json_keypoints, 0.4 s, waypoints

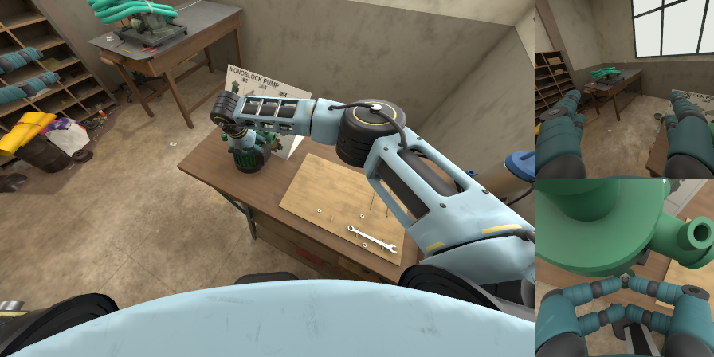R 552 29 190, 26 -16 -95, -22 -97 11, 6, tips 19 -11 108, 19 11 109, -19 7 107, -19 -8 107. L 477 426 527, 100 4 -7, 3 -99 -14, 112, tips 19 66 131, 19 -66 131, -19 -66 131, -19 66 131. Base. Camera 123 -3 676, 53 -4 -84, -8 -100 0
{"right": {"points": [520.8, 48.2, 304.5, 554.4, 41.3, 188.8, 548.6, 16.0, 191.6], "thumb": [18.6, -11.0, 107.6], "index": [18.6, 11.3, 109.1], "middle": [-18.6, 7.4, 106.8], "ring": [-18.6, -7.6, 106.8]}, "left": {"points": [357.6, 421.4, 535.8, 479.2, 361.1, 518.1, 475.1, 491.5, 536.4], "thumb": [18.6, 66.1, 131.0], "index": [18.6, -66.1, 131.0], "middle": [-18.6, -66.1, 131.0], "ring": [-18.6, 66.1, 131.0]}, "base": [0.0, 0.0, 0.000]}

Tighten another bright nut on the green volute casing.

{"right": {"points": [523.7, 32.7, 307.2, 548.4, 20.8, 189.9, 560.6, 4.5, 196.0], "thumb": [18.6, -7.2, 108.6], "index": [18.6, 6.6, 108.6], "middle": [-18.6, 4.6, 108.7], "ring": [-18.6, -4.8, 108.6]}, "left": {"points": [357.3, 421.2, 536.1, 478.9, 360.9, 518.3, 474.9, 491.3, 536.5], "index": [18.6, -66.2, 131.0], "middle": [-18.6, -66.2, 131.0]}, "base": [0.0, -0.1, 0.000]}
